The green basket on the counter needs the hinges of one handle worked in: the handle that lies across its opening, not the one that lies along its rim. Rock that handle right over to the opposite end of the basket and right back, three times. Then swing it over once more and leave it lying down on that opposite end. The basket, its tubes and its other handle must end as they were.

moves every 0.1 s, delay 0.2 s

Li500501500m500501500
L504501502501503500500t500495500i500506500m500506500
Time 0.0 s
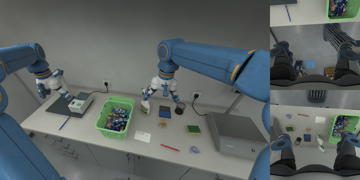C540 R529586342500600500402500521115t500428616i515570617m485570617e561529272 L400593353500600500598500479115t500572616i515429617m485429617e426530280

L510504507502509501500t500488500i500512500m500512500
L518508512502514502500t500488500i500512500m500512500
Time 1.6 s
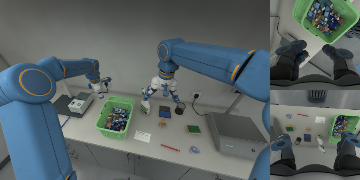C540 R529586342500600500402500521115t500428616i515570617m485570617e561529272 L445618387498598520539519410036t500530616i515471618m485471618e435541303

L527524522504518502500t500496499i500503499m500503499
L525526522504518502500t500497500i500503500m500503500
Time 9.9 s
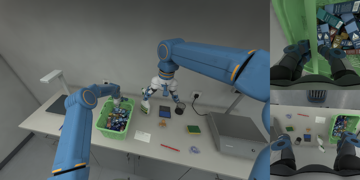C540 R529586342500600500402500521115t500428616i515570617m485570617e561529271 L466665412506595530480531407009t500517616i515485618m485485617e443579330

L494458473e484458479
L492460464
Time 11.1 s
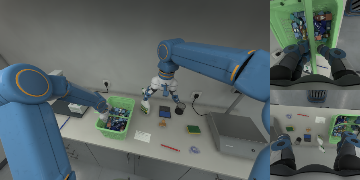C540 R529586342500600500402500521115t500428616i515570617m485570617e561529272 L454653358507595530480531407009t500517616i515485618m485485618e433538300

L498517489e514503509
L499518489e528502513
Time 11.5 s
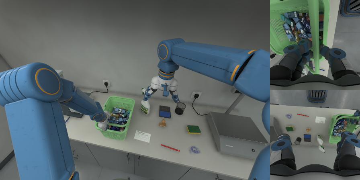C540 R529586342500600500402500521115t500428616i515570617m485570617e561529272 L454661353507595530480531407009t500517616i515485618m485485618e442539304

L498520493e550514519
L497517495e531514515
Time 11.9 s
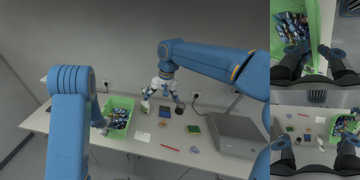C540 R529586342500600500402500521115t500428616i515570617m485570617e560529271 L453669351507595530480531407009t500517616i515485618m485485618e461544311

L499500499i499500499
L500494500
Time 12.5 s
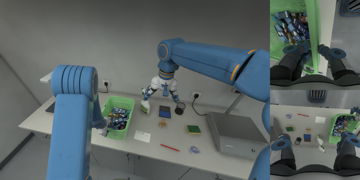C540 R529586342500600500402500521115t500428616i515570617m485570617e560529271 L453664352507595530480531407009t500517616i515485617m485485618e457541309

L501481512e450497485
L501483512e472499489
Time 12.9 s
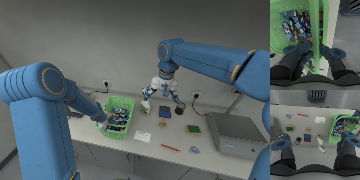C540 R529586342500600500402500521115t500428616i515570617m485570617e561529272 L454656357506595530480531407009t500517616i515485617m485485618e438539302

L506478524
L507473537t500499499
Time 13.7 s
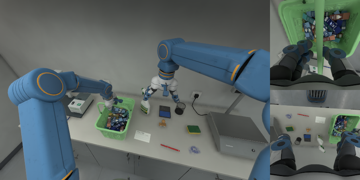C540 R529586342500600500402500521115t500428616i515570617m485570617e560529271 L461645390507595529480530407008t500516615i515485617m485485617e435551313

L510528544
L508535538
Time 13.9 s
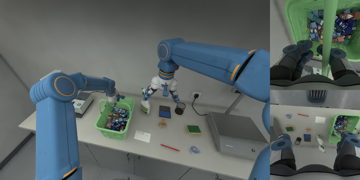C540 R529586342500600500402500521115t500428616i515570617m485570617e561529271 L464651403507595529480530407009t500517616i515485617m485485618e438560320

L505539526
L502538515
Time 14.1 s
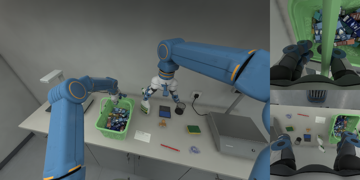C540 R529586342500600500402500521115t500428616i515570617m485570617e560529271 L465659410507595529480530407009t500517616i515485617m485485617e441571326

L500530506
L500520501
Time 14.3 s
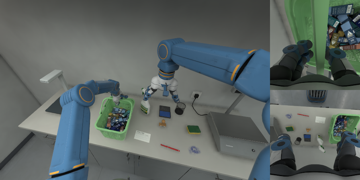C540 R529586342500600500402500521115t500428616i515570617m485570617e561529271 L466667413507595529480530407009t500517616i515485617m485485617e444579330

L500510499
hold
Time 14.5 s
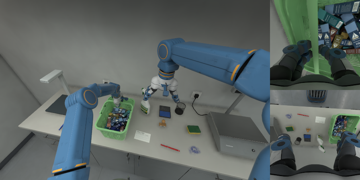C540 R529586342500600500402500521115t500428616i515570617m485570617e561529271 L466670413507595530480530407009t500517616i515485617m485485617e445582331

hold
hold
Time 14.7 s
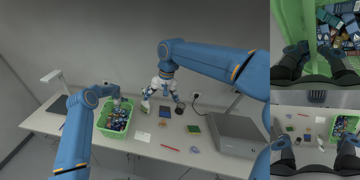C540 R529586342500600500402500521115t500428616i515570617m485570617e561529271 L466671413506595530480531407009t500517616i515485617m485485617e444583331

L500493498e495496498
L500484497
L499472493
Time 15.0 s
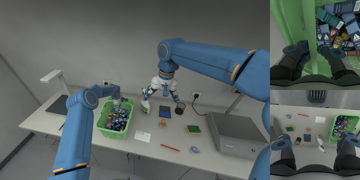C540 R529586342500600500402500521115t500428616i515570617m485570617e561529271 L466671413506595530480531407009t500517616i515485617m485485617e444582331

L498463486
L495458476
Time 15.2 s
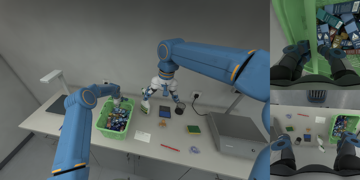C540 R529586342500600500402500521115t500428616i515570617m485570617e561529271 L466667412506595530480531407009t500517616i515485617m485485618e442577329

L493459467i501501500
L491465459
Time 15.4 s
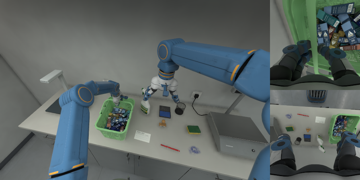C540 R529586342500600500402500521115t500428616i515570617m485570617e560529271 L465656407506595531480531407010t500517616i515484617m485484618e440568325

L489472453
L488482449
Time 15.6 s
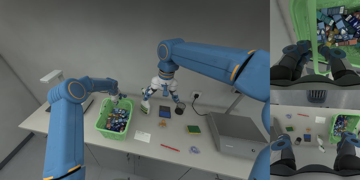C540 R529586342500600500402500521115t500428616i515570617m485570617e561529271 L464650401506595531480531407010t500517616i515484617m485485618e437558319

L489492448
L489502447
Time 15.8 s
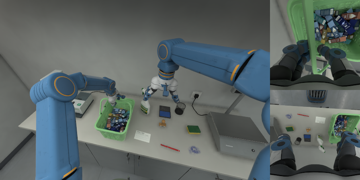C540 R529586342500600500402500521115t500428616i515570617m485570617e561529272 L461644390506595531480531407010t500517616i515485617m485485618e434548311

L489510447
L489521451
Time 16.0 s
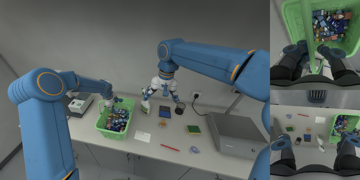C540 R529586342500600500402500521115t500428616i515570617m485570617e561529272 L458644376506595531480531407009t500517616i515485617m485485618e433542304

L491528458
L494526471e507499503
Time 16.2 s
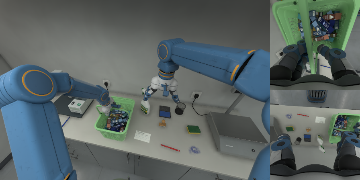C540 R529586342500600500402500521115t500428616i515570617m485570617e561529272 L455648365506595531480531407009t500517616i515485617m485485618e433539300

L497520483e509502507
L498518489e514503509
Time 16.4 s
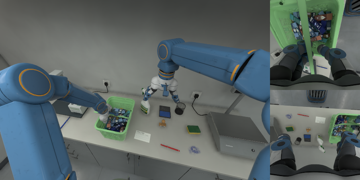C540 R529586342500600500402500521115t500428616i515570617m485570617e561529272 L454653359507595531480531407009t500517616i515485617m485485618e435538301

L499518489
L499519488
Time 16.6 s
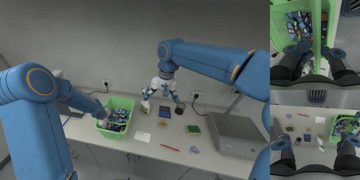C540 R529586342500600500402500521115t500428616i515570617m485570617e561529271 L454658356507595530480531407009t500517616i515485617m485485618e438539302

L499521489
L498522492
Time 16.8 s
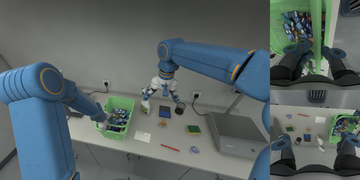C540 R529586342500600500402500521115t500428616i515570617m485570617e561529272 L454662353507595530480531407009t500517616i515485617m485485618e448539306

L496518495
L496512498
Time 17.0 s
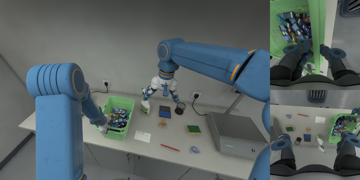C540 R529586342500600500402500521115t500428616i515570617m485570617e560529272 L453667351507595530480531407009t500517616i515485617m485485618e459543310

L497506499
L499503501
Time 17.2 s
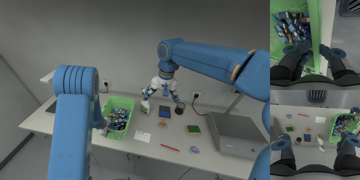C540 R529586342500600500402500521115t500428616i515570617m485570617e560529272 L452669350507595530480531407007t500515615i515485617m485485618e462544312

L501497503
L501490504
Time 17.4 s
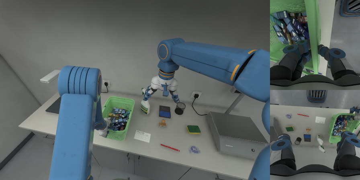C540 R529586342500600500402500521115t500428616i515570617m485570617e561529272 L453670350507595530480531407008t500515615i515485617m485485618e463545313

L502481506
L502477507
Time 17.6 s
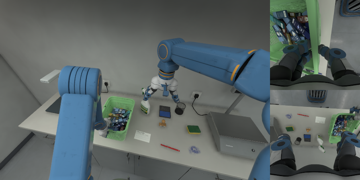C540 R529586342500600500402500521115t500428616i515570617m485570617e560529271 L452669350506595530480531407010t500517616i515485617m485485618e461543311

L501479509
L501481512
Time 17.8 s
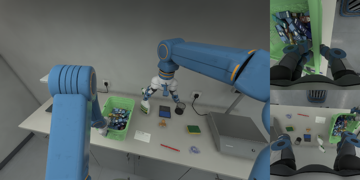C540 R529586342500600500402500521115t500428616i515570617m485570617e560529271 L453664352507595530480531407010t500517617i515485617m485485617e453540307

L500482513t500499499
L502485511
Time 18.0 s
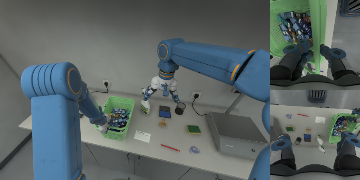C540 R529586342500600500402500521115t500428616i515570617m485570617e561529272 L453659355506595530480531407010t500517616i515485617m485485617e440539304

L505485510
L506480520
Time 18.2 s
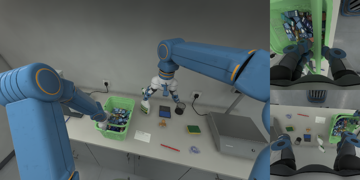C540 R529586342500600500402500521115t500428616i515570617m485570617e561529271 L454657357506595530480531407009t500517616i515485617m485485617e435539301

L508474534
L510476544
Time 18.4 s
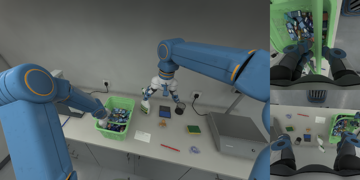C540 R529586342500600500402500521115t500428616i515570617m485570617e560529272 L454652361506595530480531407009t500516616i515485617m485485617e432540301

L511483549
L512493552
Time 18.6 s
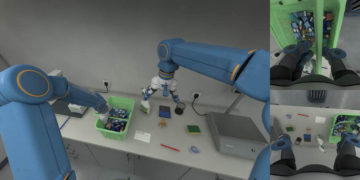C540 R529586342500600500402500521115t500428616i515570617m485570617e561529272 L457646371506595530480531407009t500516616i515485617m485485617e431542303

L512503553
L511512551
